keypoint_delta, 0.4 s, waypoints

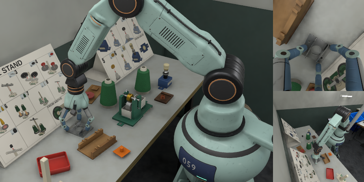R -205 784 1032, -1 100 -1, -89 -1 46, 72, tips 0 -44 146, 38 22 147, -38 22 147. Base. Camera 808, 2 52 85, 100 -3 0

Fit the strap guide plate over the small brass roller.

R500503499496500504504500500t500505500i496498500m503498500 B500500500
